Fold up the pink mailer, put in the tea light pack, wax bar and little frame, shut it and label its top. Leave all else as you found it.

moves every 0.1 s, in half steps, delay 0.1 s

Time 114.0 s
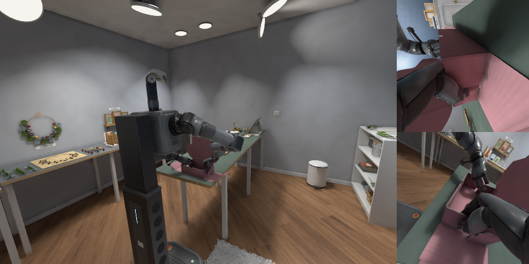C512 R508654566487598487423499564000t516540623i524553624m506555625r486543556e554573477 L472654613552554566421500562000t519461623i524447624m506449625r486457557e357597560

L506510496515500488500
L504514495t505471485m500515490
hold
hold
hold
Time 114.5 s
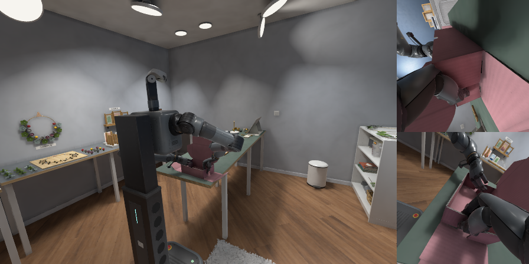C512 R508654566487598487423498564000t516540623i524553624m506555625r486543556e554573477 L472653613555545571421500561000t520461623i524447624m506449625r486457557e357599556

L504514495509502493500t504471486
L504516495512502490500
hold
L502518494t502471486m500515491
hold
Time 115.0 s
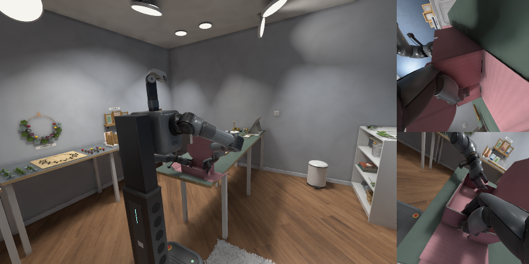C512 R508654566487598487423498564000t516540623i524553624m506555625r486543556e554573477 L473652613556542572421500561000t520461623i524447624m506448625r486457557e357599555

hold
hold
R505510498t504519492i499492496m500487492
R503506497t501505498i500498499m500497498
R501502496t500499500i500501500m500501500
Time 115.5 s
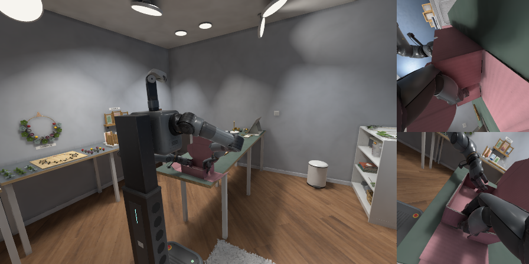C512 R508654566487598487423498564000t516540623i524553624m506555625r486543556e554573477 L472652613556542572421500561000t519461623i524447624m506448625r486457557e357599555

R501494496t500499500i500501500m500501500
R504466500504500495500t500499500i500502500m500502500
R506438502507500494500t500498500i500502500m500502500
R507424505509500493500t501494500i501507500m500507500r500499503e516462504
R508428503508500495500t501488500i501512500m500511499r500498506e514464509
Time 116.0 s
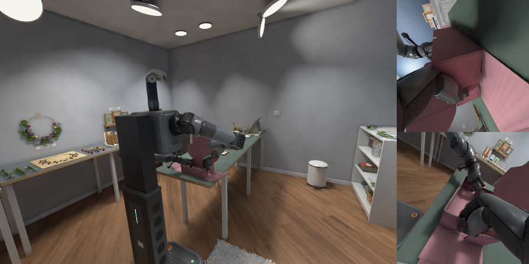C512 R508646566490599490423499564003t516537623i524556624m506557625r486543556e556569474 L472652613556542571421500561000t519461623i524447624m506448625r486457557e356599556

R508458503505500498500t501484500i502516500m500515499r500497507 L504520495
R506490502t500482500i502518500m500517499r500498506
Rt500487500r500499505
Rm500507500r500500503
hold
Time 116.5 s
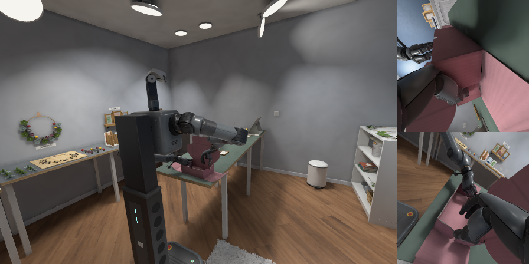C512 R508636566493600494424499565044t517517623i526577624m506578624r487540565e558562471 L472652613556542572421500561000t519461623i524447624m506448625r486457557e356599555

hold
R504506501r500500501
R505506504
hold
hold
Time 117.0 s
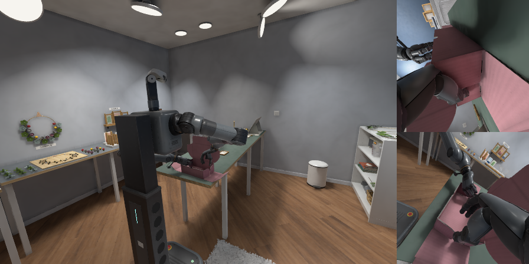C512 R508636567493600494424499564050t517514623i527579624m506580624r487540567e558562471 L472652613556542572421500561000t519461623i524447624m506448625r486457557e357599555

Lt504471486m500516490
hold
Rt500499500i500502501
Rt500494501i501508502m500504501r500499505
Rt500484501i502517501m500513501r500501524
Rt500478499i502519499m500521500r499528549
Rt500480497i502517497m500522499r496555548
Ri501511498r495563527
Rr497536507
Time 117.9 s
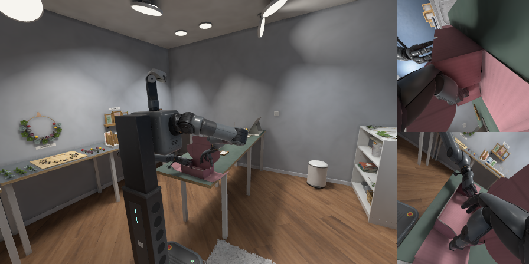C512 R508636567493600494424499564092t517493623i529601625m506600625r486563616e558563471 L472652613556542572421500561000t519461623i524447624m506448625r486457557e357599555

Rt500498500r498517498
Rr499508498
hold
R518506492502500501500t500512502i499491501m500495500r500497499
R550508474507500505500i499486501m500489500r501489500
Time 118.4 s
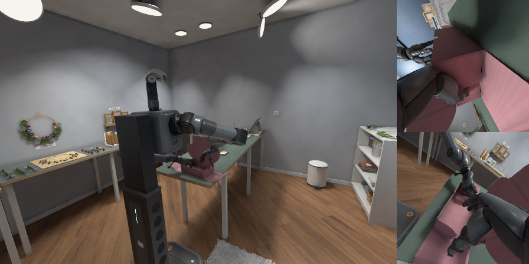C512 R508636567493600494424499564096t516487622i529607623m506607624r482606621e558563471 L472652613556542572421500561000t519461623i524447624m506448625r486457557e357599555

R578508456512500507500t500512501i499485501m500487500r501488500 Lt505471486
R591510448514500507500t500511500i499487500m500487500r501488500
R591512448514500509500t500510500i499494500m500488500r501489500
R586516451512500509500t500505500i500496500m500495500r500495500
R578526456512500507500t500503500m500500501r500496500
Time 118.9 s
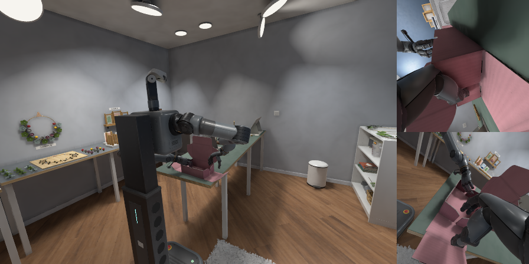C512 R526637556488599506424487564066t517505624i527586625m506589624r484589621e557557457 L472652613556542572421500561000t519461623i524447624m506448625r486457557e357599555

R564542466509498505500t500509500i500494500m500499500
R542558479505498504500t500501500i500499500m500499500
R522570493t501509500i500495500m500495500e497528520
R508574501t500497500i500502500m500498500e498530529
R502572505
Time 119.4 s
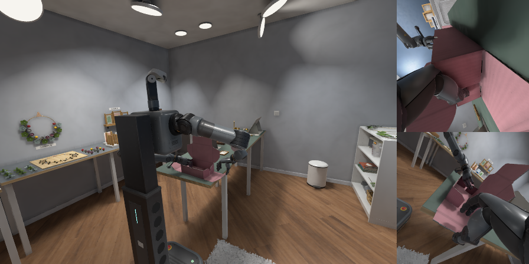C512 R539648548483597514425478563056t517512624i527583625m506586625r484586621e555563454 L472652613556542572421500561000t519461623i524447624m506448625r486457557e357599555

R495562509
R482536519
R470510529
R464500534t500499500
R466492534500500500500
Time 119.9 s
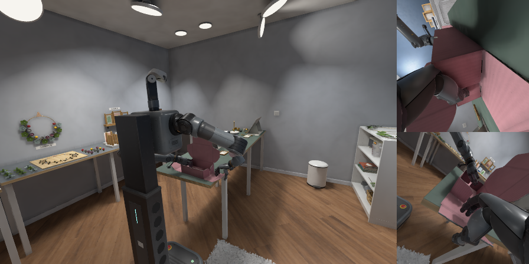C512 R534659553483598514425478562059t517509624i527584625m506585625r484586621e553571459 L472652613556542572421500561000t519461623i524447624m506448625r486457557e357599555

R469478531503500503500
R473464526504500506500e513480517
R479452522504500506500
R480448520505500508500
R476450525507500511500
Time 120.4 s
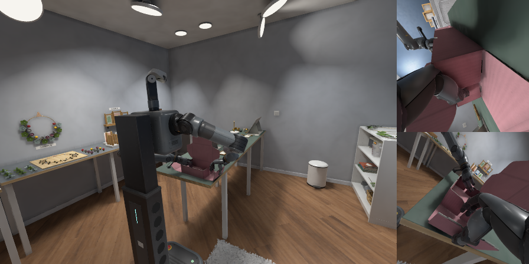C512 R525650560480597517426474562061t516507624i527585625m506585625r484586621e554569460 L472652613556542572421500561000t519461623i524447624m506449625r486457557e356599555

R470456529507500511500t501503500
R467462533509500512500t501505500
R464466536510500512500
R458476538510500512500t501506500 Lt502471486m500514491
R455484541509500512500e500516547
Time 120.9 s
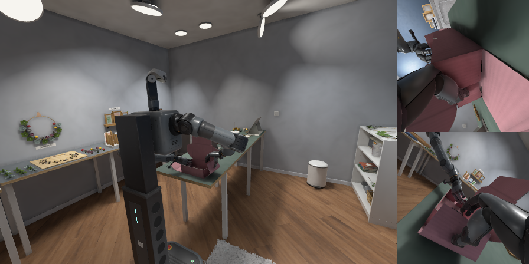C512 R515636568471593524429462560062t517506623i527585625m506585625r484586621e554569461 L472653613556542571421500561000t520461623i524447624m506449625r486457557e356598556

R454494543509500512500t500505500e498520552
R463502537507500509500
R482508521
hold
Rt500501500
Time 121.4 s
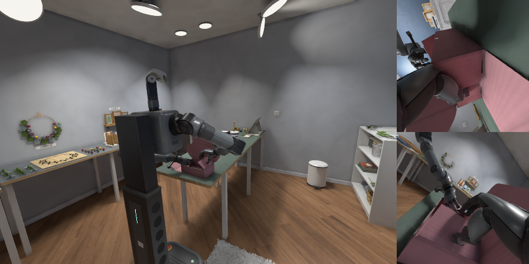C512 R504633578464588530433452556058t517510623i527585625m506585625r484586621e552574466 L472652613555542572421501561000t519461623i524447624m506449625r486457557e357599555

hold
R518502496498498499500t500505500i500495500m500495500r500495500
R550492484494494493500t500510500i499490500m500490500r501490500
R580486474490492488500t500512500i499488500m500488500r501488500
R590482469488492487500t500511500i499488500m500488500r501488500e523450513
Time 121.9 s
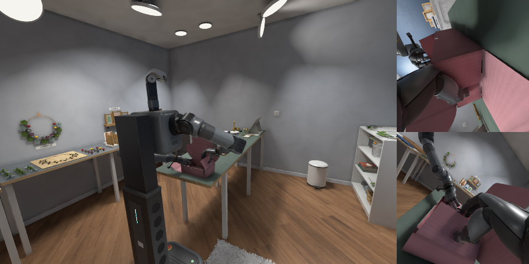C512 R510631575466590527429456556045t517516624i526578625m506578625r485579621e553572465 L472652613555542572421501561000t519461623i524447624m506449625r486457557e357599555

R589482467488494487500t500499500i500500499m500501500r500495500e521450508
R587484461490496488500t500506499i500496499m500498499r500495500e516456502
R585486459493496491500t500508498i500495499m500497499e512462496
R584490456494498493500t500510498
R581506459493500495500t500499501i500500501m500498501
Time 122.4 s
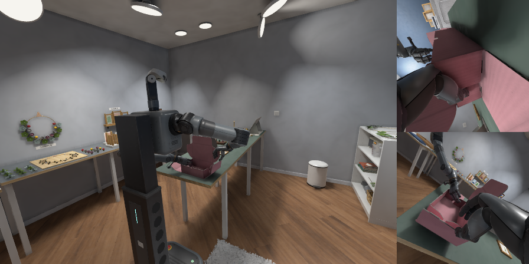C512 R533625564475595519423469555026t517527622i525568624m506570624r485569621e557561461 L472652613556542572421500561000t519461623i524447624m506449625r486457557e357599555

R567540467498500499500t500501500i500500501m500499500
R552570481502500505500t501513497i499493499m500496499
R536590494505500508500t500499500i500499500m500499500
R516586510507500511500e488550538
R486558527510500514500t499491502m500501501e488540538
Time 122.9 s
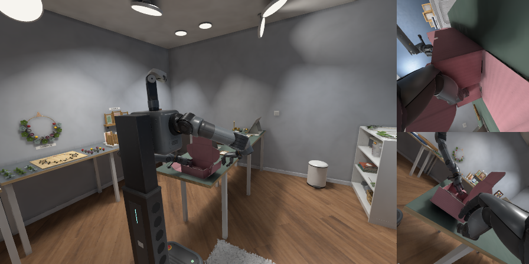C512 R547639558471593521424465555017t517532622i525565624m506567624r486568621e555567461 L472652613556542572421500561000t519461623i524447624m506449625r486457557e357599555

R467526539512500515500e489530530
R457508542514500509500
R454496538516498504500
R455488535518498496500
R458486534521500489500
